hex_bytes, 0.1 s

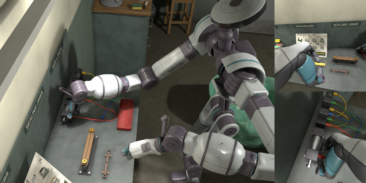R -324 1405 1250, -30 85 -42, 18 49 85, 13, tips 23 35 133, 26 82 135, 9 54 87. L 52 1129 810, -16 90 40, 93 0 36, 11, tips 24 -36 133, 26 -80 135, 9 -55 93. Base. Camera 1464, 4 68 73, 100 -5 0

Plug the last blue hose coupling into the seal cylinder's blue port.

7D98067A8800800800E728008008008008008008007F680E800800800800800800E6D800800800800800800800800800800800800
